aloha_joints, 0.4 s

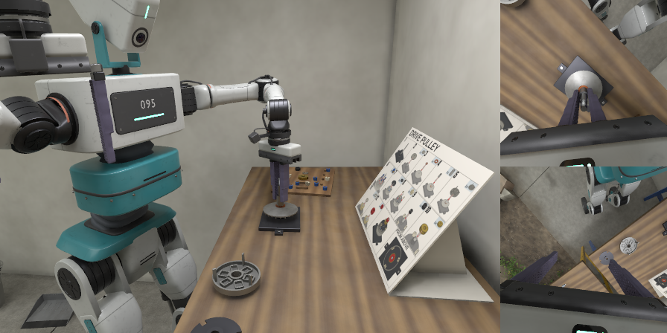R joints 145 70 -106 113 -58 115 -107, 320 -339 1160, 0 1 -100, 44 90 1, 128. L joints 95 56 -101 118 -91 83 -48, 397 236 900, 0 0 -100, -94 34 0, 20. Torso joints 361. Camera 765 -570 1273, -48 83 -30, 87 49 -5
[1.650, 0.981, -1.755, 2.060, -1.588, 1.448, -0.844, 0.16, 2.525, 1.225, -1.858, 1.967, -1.005, 2.000, -1.862, 1.00, 0.361]

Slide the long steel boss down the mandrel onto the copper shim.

[1.644, 0.979, -1.757, 2.057, -1.594, 1.444, -0.845, 0.28, 2.526, 1.224, -1.857, 1.965, -1.004, 2.001, -1.862, 1.00, 0.361]
